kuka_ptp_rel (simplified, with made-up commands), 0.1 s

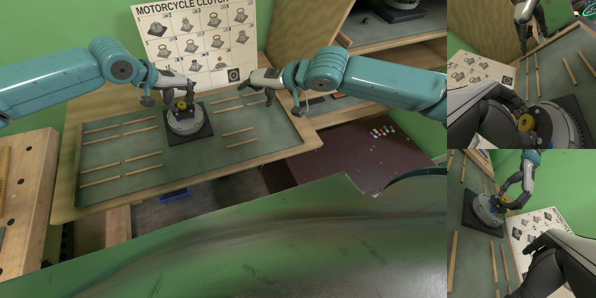R joints 45 69 -54 124 49 -41 11, 469 -232 125, 32 1 -95, 67 70 23, 64, tips 15 -7 124, 15 100 125, 7 44 74. L joints 86 24 -93 90 78 -47 6, 509 -1 117, 0 1 -100, -47 88 1, 31, tips 16 -24 124, 24 -69 125, 6 -70 124. Torso joints 354. Base. Camera 113 -19 530, 44 -14 -89, -29 -96 0

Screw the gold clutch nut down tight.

R: PTP_REL {A1 -0.13, A2 -0.01, A3 -0.04, A4 -0.05, A5 -0.12, A6 0.12, A7 0.02}
R: GRIP(63.8)
L: PTP_REL {A1 -2.68, A2 -0.92, A3 2.64, A4 2.68, A5 -9.57, A6 -6.77, A7 13.40}
L: GRIP(32.5)
L: SET_middle({middle_x 0.0, middle_y -0.1, middle_z 1.0})
SET_torso({t1 0.8})
